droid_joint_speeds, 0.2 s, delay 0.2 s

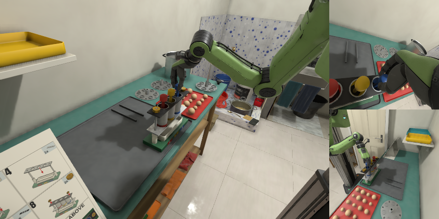R joints 2 28 120 -100 56, 439 -340 223, -1 3 -100, 63 -77 -3, 18, tips 15 28 124, 24 58 125, 6 65 124, -10 43 56. Torso joints 886. Base. Camera 316 339 545, 20 -81 -55, -95 -29 7

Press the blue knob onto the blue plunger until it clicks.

[-0.04, 0.00, -0.06, 0.12, -0.02, 0.97, 0.006, 0.017, -0.010, -0.003, -0.011, -0.005, 0.000, -0.011, -0.005, 0.000, 0.000, 0.000, 0.000, 0.000, 0.000, 0.00]
